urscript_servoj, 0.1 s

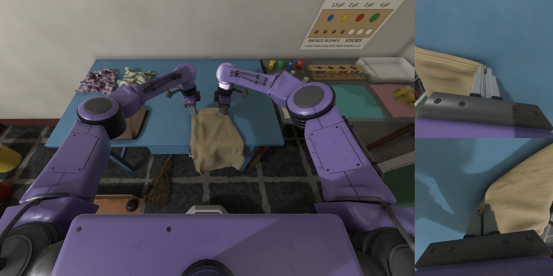R joints 95 5 54 48 -31 -84 -32, 612 -72 840, -9 5 -99, -100 0 9, 8. L joints 85 10 78 49 -50 -93 -25, 613 70 840, -9 -9 -99, 100 0 -9, 4. Torso joints 735. Base. Head 0 60. Camera 116 0 1434, 50 0 -87, 0 -100 0
servoj([1.6604, 0.0809, 0.9342, 0.8396, -0.5350, -1.4591, -0.5581]) # right
rq_move(233) # right
servoj([1.4804, 0.1792, 1.3658, 0.8545, -0.8792, -1.6279, -0.4316]) # left
rq_move(244) # left
set_torso([0.735])
set_base([0.000, 0.000, 0.0000])
set_head([-0.0003, 1.0474])

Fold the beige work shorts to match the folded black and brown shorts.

servoj([1.6402, 0.0631, 0.9373, 0.7903, -0.5265, -1.4778, -0.5712]) # right
rq_move(243) # right
servoj([1.4696, 0.1544, 1.3695, 0.8022, -0.8722, -1.6390, -0.4538]) # left
rq_move(252) # left
set_base([0.013, 0.000, 0.0000])
